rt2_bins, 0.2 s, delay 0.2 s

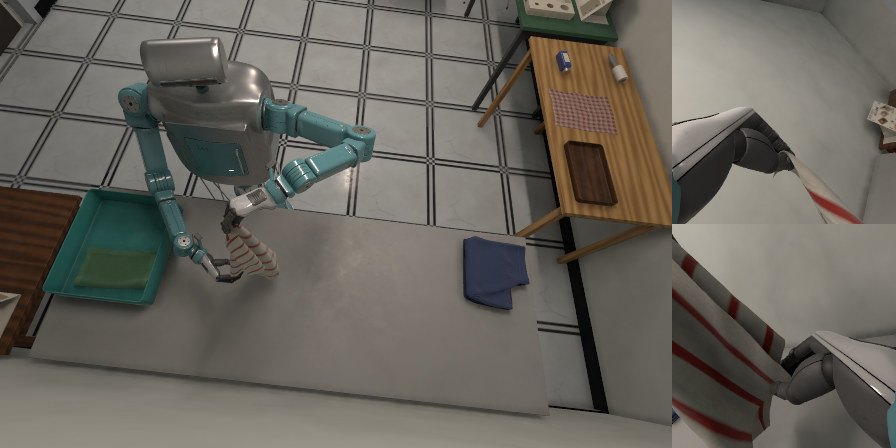R 505 131 1014, -23 93 -29, 97 24 0, 7, tips 15 36 124, 21 58 125, 4 58 125. L 492 192 1433, 43 -53 -73, -53 51 -68, 0, tips 10 -41 125, 18 -47 124, 4 -51 126. Base. Camera 774 450 2195, -39 2 -92, -10 99 6

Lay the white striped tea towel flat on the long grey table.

0 128 128 128 128 128 128 255 127 121 132 128 132 130 128 127 130 128 128 128 128 128 128 255 128 128 128 128 128 128 128 128 128 128 128 128
